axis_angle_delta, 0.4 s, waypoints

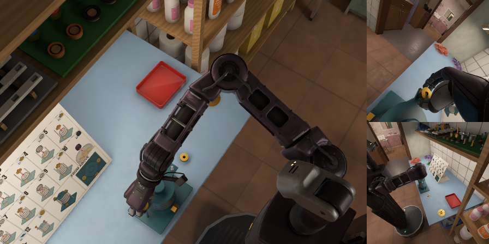R 391 133 173, 1 -1 -100, 0 100 -1, 21, tips 14 22 104, 20 56 105, 5 56 105, -8 34 49, -18 34 44. Base. Camera 160 277 1305, 24 -33 -91, -81 -59 1

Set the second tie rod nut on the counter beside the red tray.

position: 0.1 0.1 0.0; rotation: 0.00 0.01 1.00 42.7; gripper: 0.6; thumb: -0.2 1.4 -0.4; index: -0.1 -0.5 -0.1; middle: 0.0 -0.5 -0.2; ring: 0.0 0.1 -0.1; little: 0.0 0.0 0.0
base: 0.0 0.0 0.0
